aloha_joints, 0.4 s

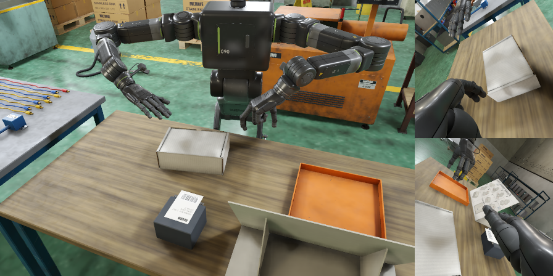R joints 74 79 -80 111 123 -37 -48, 441 -243 203, 17 29 -94, 49 81 34, 27, tips 56 104 75, 26 138 103, 4 154 102, -18 145 97, -40 122 85. L joints 88 53 -87 109 102 -56 -24, 429 129 200, 0 -1 -100, -24 97 -1, 85, tips 15 4 124, 24 -97 125, 6 -97 125, -10 -40 66, -21 -39 60. Torso joints 305. Base. Camera 1310 133 778, -79 -17 -59, -18 98 -4
[1.540, 0.919, -1.515, 1.909, 1.787, -0.981, -0.415, 0.89, 0.015, 0.004, 0.124, 0.024, -0.097, 0.125, 0.006, -0.097, 0.125, -0.010, -0.040, 0.066, -0.021, -0.039, 0.060, 1.297, 1.372, -1.400, 1.930, 2.152, -0.647, -0.844, 0.29, 0.056, 0.104, 0.075, 0.026, 0.138, 0.103, 0.004, 0.154, 0.102, -0.018, 0.145, 0.097, -0.040, 0.122, 0.085, 0.305, 0.000, 0.000, 0.000]

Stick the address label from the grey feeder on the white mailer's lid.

[1.541, 0.917, -1.515, 1.909, 1.787, -0.981, -0.416, 0.89, 0.014, 0.003, 0.125, 0.024, -0.097, 0.125, 0.006, -0.097, 0.125, -0.010, -0.040, 0.066, -0.021, -0.040, 0.060, 1.296, 1.373, -1.399, 1.930, 2.151, -0.646, -0.843, 0.30, 0.056, 0.104, 0.074, 0.027, 0.144, 0.097, 0.004, 0.154, 0.102, -0.018, 0.145, 0.097, -0.040, 0.122, 0.085, 0.305, 0.000, -0.001, -0.003]
